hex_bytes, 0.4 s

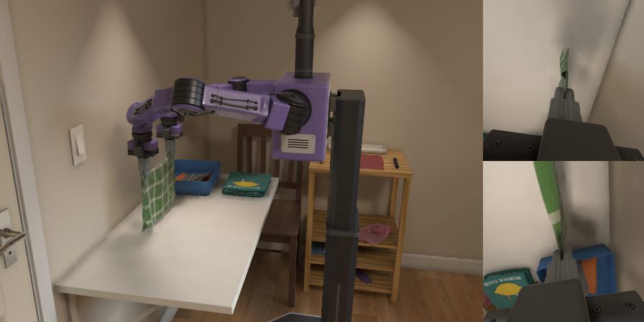R -286 519 1703, 0 100 1, -98 0 21, 2. L -340 518 1462, 0 100 0, -98 0 22, 2. Base. Camera 1526, 0 31 95, 100 0 0

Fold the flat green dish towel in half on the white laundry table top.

8037F58C67F47FA7FFFFF7FF7ED8C37F1802801FFF800800800
